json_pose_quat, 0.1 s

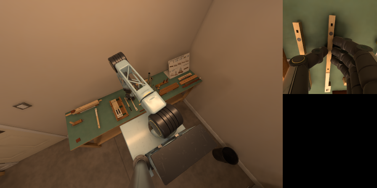R 628 7 26, 0 -5 -100, -1 -100 5, 6, tips 0 -16 176, 30 14 178, 0 13 179, -30 13 178. Base. Camera 0 172 1228, 45 -24 -86, -47 -88 0
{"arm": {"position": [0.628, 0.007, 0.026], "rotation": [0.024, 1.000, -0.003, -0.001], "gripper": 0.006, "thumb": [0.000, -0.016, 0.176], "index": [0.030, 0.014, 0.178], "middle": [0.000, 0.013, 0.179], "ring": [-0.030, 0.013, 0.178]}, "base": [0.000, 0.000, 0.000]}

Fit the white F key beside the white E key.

{"arm": {"position": [0.628, 0.010, 0.040], "gripper": 0.000, "thumb": [0.000, 0.004, 0.167], "index": [0.030, 0.004, 0.174], "middle": [0.000, 0.001, 0.174], "ring": [-0.030, 0.003, 0.175]}}
